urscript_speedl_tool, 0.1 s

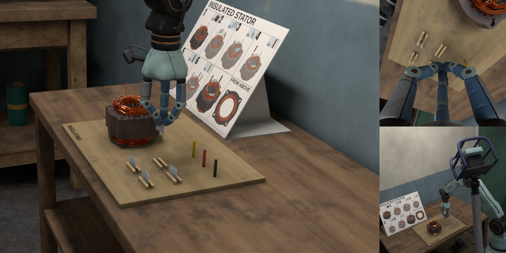R -31 432 1122, 0 100 0, 87 0 49, 0, tips 0 -9 146, 6 3 146, -6 3 146. Base. Camera 1349, 2 37 93, 100 -5 0

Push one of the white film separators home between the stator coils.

speedl(in_tool([0.085, 0.023, -0.176, -0.03, 0.00, -0.53]), a=5)
rq_move(255)
set_thumb([0.000, 0.000, 0.000])
set_index([0.000, 0.000, 0.000])
set_middle([0.000, 0.000, 0.000])
set_base([0.000, 0.000, 0.00])
